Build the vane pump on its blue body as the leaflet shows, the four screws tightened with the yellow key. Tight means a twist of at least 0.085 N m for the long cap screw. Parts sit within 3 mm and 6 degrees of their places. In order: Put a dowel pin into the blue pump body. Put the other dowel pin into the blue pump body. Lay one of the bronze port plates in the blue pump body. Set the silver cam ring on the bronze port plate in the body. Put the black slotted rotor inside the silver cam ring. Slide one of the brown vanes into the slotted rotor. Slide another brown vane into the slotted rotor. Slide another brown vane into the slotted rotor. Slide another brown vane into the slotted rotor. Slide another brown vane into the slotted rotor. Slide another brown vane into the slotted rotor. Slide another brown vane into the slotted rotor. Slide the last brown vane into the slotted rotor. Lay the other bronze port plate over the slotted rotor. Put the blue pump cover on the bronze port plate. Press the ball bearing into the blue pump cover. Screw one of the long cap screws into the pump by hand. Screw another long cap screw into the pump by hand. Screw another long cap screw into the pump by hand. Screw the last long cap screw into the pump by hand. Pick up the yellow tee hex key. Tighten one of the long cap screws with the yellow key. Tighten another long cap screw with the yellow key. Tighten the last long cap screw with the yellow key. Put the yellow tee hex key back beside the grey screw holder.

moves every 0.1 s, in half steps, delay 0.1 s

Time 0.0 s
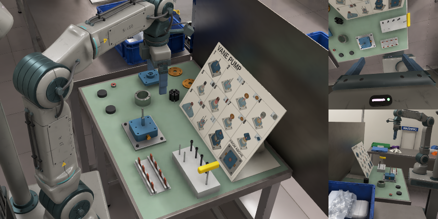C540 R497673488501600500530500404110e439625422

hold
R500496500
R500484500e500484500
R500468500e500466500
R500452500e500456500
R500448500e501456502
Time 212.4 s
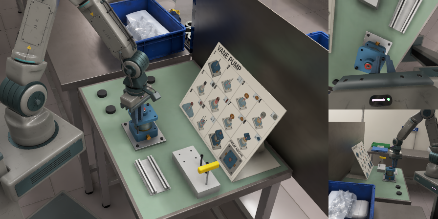C540 R480735512501600500449501414015e424610529

R500500500500378500500
R500498500500378500500
R500498500499378498500
R500500500499378498500
R500500500500378500500
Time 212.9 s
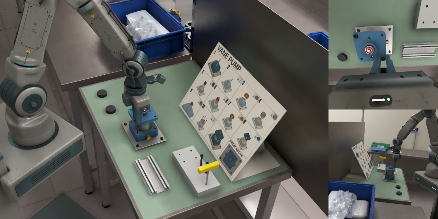C540 R480734512501600500555500417015e424608519

R500500500500378500500
R500500500500378500500
R500500500500378500500
R500500500500378500500
R500500500500378500500
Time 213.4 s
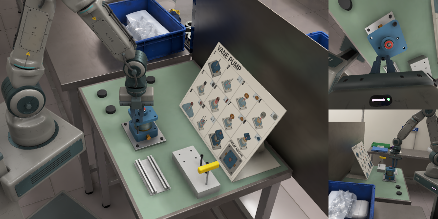C540 R481735512500600500599500513015e425607512

R499500498500378500500
R500500500500376500500
R500500500500376500500e503498488
R500500500502386499500
R500500500502428499500
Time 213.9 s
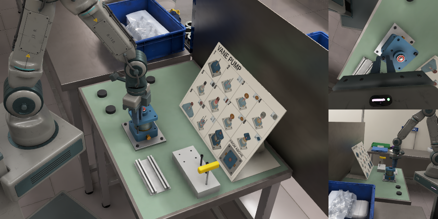C540 R481735513501600500522500598015e426606506

R499500498500474500500
R500500500500496500500
hold
hold
R500500500500550500492
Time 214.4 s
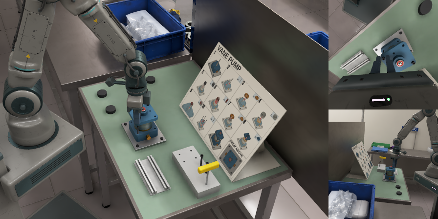C540 R481735512501600500510500599015e426606505

R498500501500600500500
R499500498500622500500
R500500500500622500500
R500500500501622502497
R500500500501624502504
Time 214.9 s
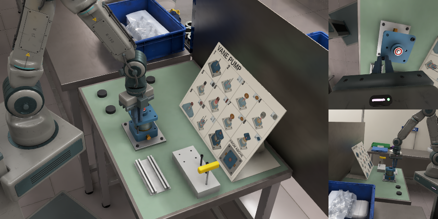C540 R480735512501600501590499544009e426607510

R500500500498624501500e498504529
R500500500498622501500
R501500502500622500500
R501500502500622500500
R501500502500622500500
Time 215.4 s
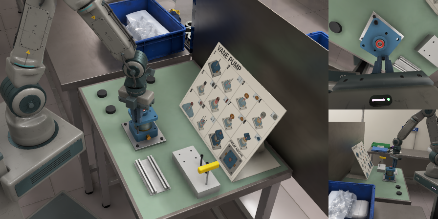C540 R480735512501600500585500447009e425607515

R503500501500622500500
R503500501500622500500e496508537
R503500501500622500500
R503500501500624500500
R502500499499624498500
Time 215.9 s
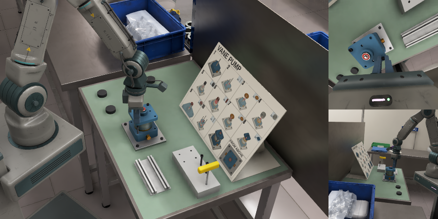C540 R480735512500600500478500402009e424609525

R502500499499622498500e496514545
R502500499500622500500
R502500499500622500500
R502500499500622500500
R502500499500622500500e497530563
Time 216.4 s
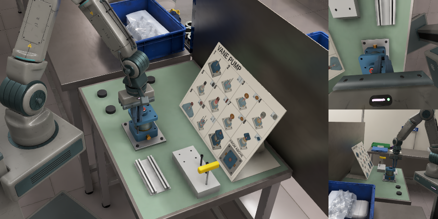C540 R480735513500600500403501477009e423614538

R502500499500622500500
R502500499500622500500
R502500499500624500500
R500500500500624500500
R500500500499614503500e501550563
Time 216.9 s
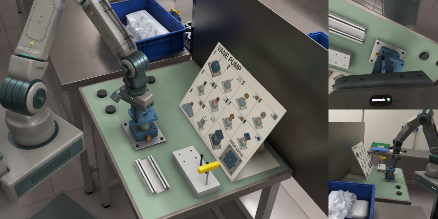C540 R480735512501600501438500578009e423624554

R500500500501572502500
R500500500500526500500
hold
hold
R500500500500500500510
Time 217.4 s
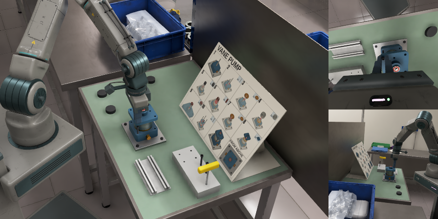C540 R480735512501600500465500594009e423628559

R500500500500500500507
hold
hold
R500486500
R500462500
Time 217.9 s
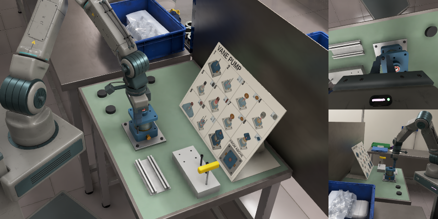C540 R480734512501600500465500594016e423628559

R512446493500486500506
R532442477500462500500
R557454462500432500500
R574476450500406500500
R583494446500392500500e576488429
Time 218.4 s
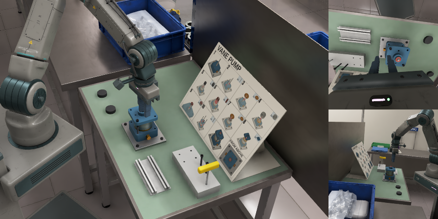C540 R489722507501600500435500576022e423622552

R587500444499388498500e578498433
R587500444499386498500e576504434
R586500442499386498500e571510434
R584504443499386498500
R585510445500386500500
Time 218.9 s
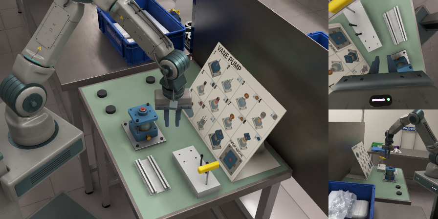C540 R514722491500600500404500473022e446623530

R583520446500386500500
R580534447502386499500
R566544456501394497500
R547552468501408497500
R528550483499430498500e533530475
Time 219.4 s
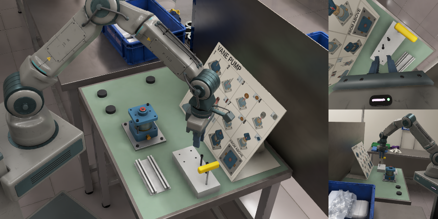C540 R532730479500600500461500408022e461630515

R512540493500456500500
R504526498500478500500
R500514500499490498500
R498508501
R498504501
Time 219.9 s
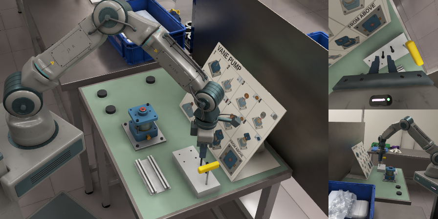C540 R534738478500600500491500400022e466635511

hold
hold
hold
R500512500
R498522501
R498518501
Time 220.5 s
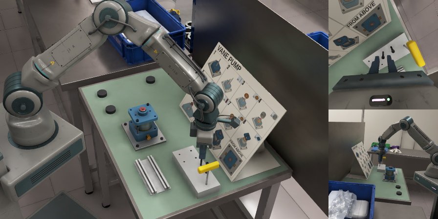C540 R534740478500600500490500400022e466636511

hold
R500500500
hold
R500500500500500500478
hold
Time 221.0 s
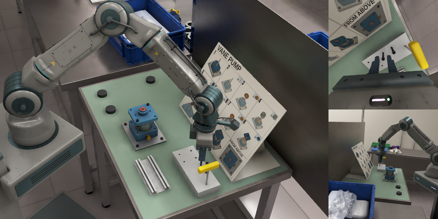C540 R534742478500600500490500400017e467637511

hold
hold
R500496500
R500474500
R500448500500496500500
R500418500500470500500
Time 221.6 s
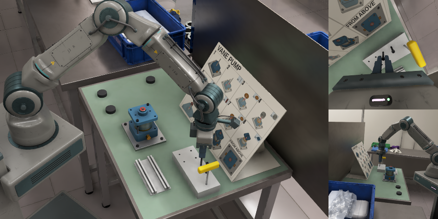C540 R534736478500600500491500400009e465634511

R496400502500438500500
R485396511500410500500
R471404524500396500500
R450428544500388500500
R430454559501386502500
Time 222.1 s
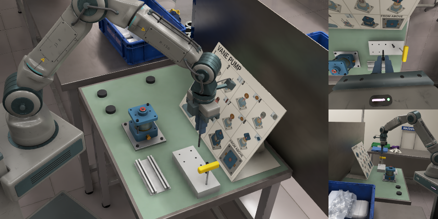C540 R528712483501600500565499424009e450619506

R418476567501386502500
R417490569500386500500
R415498570500386500500
R413500571501388502500
R415500570501388502500
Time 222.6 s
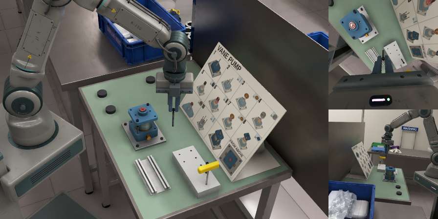C540 R506709501500600500598500519009e429607505

R415500570501386502500
R415500570501386502500
R417500569502388499500
R422500565503396501500
R429502557501406502500
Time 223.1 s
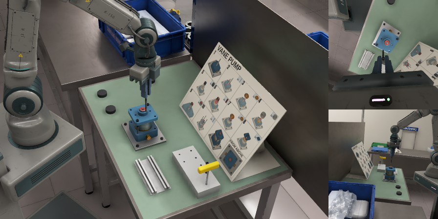C540 R486709518501600500544500590009e415603503

R446504546501426502500
R462506532500448500500
R476508519500470500500
R486510513500486500500
R492510508501494502500
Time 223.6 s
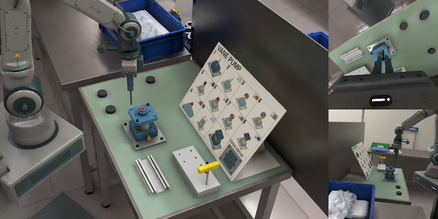C540 R474711527500600499493501600009e406601503

R497508503
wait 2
R499500498
hold
R500502500
R500518500501500497500
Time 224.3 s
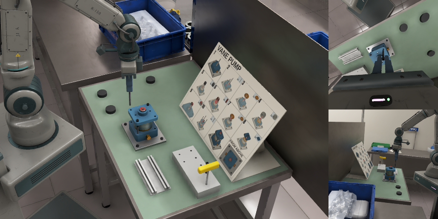C540 R474712528500600500492500600009e407601503

R500532500
R502532499501500497500
R502522499
R500512500
hold
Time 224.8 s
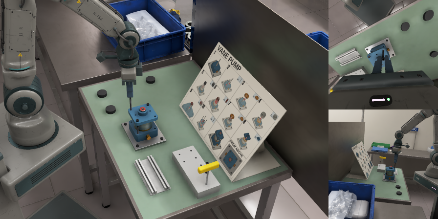C540 R474719527501600500492500600009e411602505

R500500500
hold
R500502500
R500520500
R500540500
R500554500
R500554500
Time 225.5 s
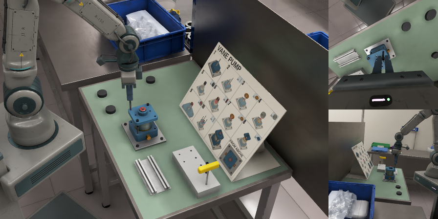C540 R474723528501600501492500600009e414603506

R500542500
R500526500
R499518498
R500516500
R500510500
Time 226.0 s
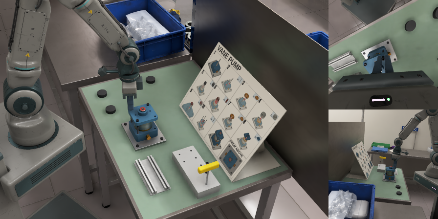C540 R474733527501600501492500600009e422605509

hold
hold
R499500498500548500500
R499502498500598500500
R499502498501622502500e494502522
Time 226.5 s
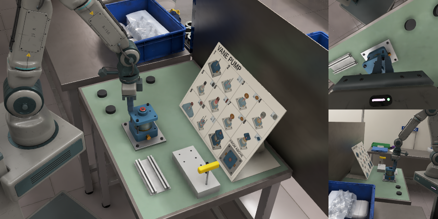C540 R474734528502600501515499599009e422605510

R499502498501624502500
R500500500501624502500
R500500500501624502500
R500500500501622502500
R500500500499622503500
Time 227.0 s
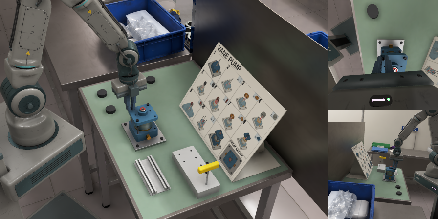C540 R474734528501600501596498529009e420606514

R500500500499622503500
R500500500501622502500
R500500500500622500500
R500500500500622500500e492502527
R500500500501622502500
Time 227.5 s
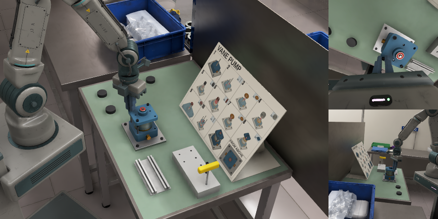C540 R474734528501600500568499427009e419606520

R500500500501624502500
R500500500501624502500
R500500500500622500500
R500500500500622500500
R500500500500622500500e488510538
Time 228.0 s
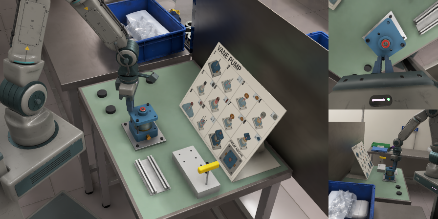C540 R473734528501600500474501403009e418607525

R500500500500622500500
R500500500500622500500
R500500500503622501500
R500500500503622501500e487522554
R500500500500622500500
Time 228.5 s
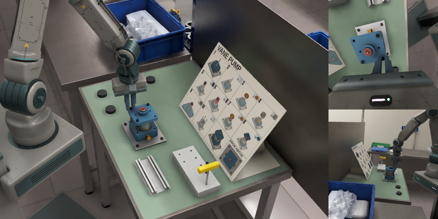C540 R473734528501600501400501492009e414611539

R500500500498622501500
R500500500501622502500
R500500500501614502500
R500500500500572500500
R500500500500526500500
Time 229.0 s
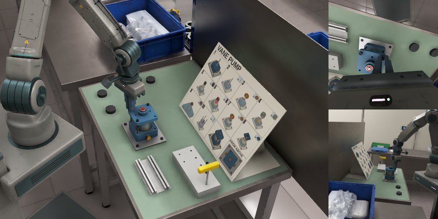C540 R473734527501600501445500583009e410620554

R500500500500504500500
hold
hold
R498500501500450500510
R498500501500400500507
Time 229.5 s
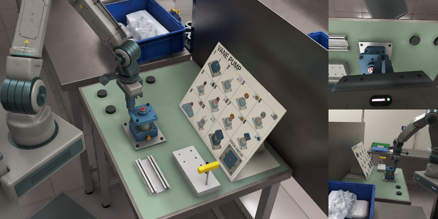C540 R473734527501600500446500584009e411618552

R500500500500378500500
R502498499499378498500
R500498500499378498500
R499500498499378498500
R502500499499378498500
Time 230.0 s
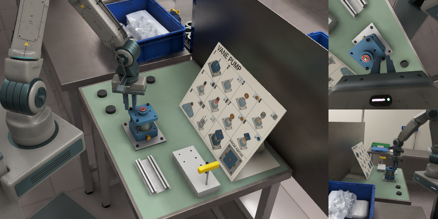C540 R473734528501600501401501490016e414610536

R500500500500378500500
R500500500498378501500
R500500500497378499500
R500500500499378498500
R499500498500378500500
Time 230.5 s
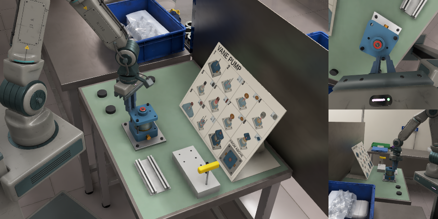C540 R473734528501600500466500406016e417607525

R501498497500378500500
R500500500500378500500
R500500500500378500500
R500500500498378501500
R500500500499378498500
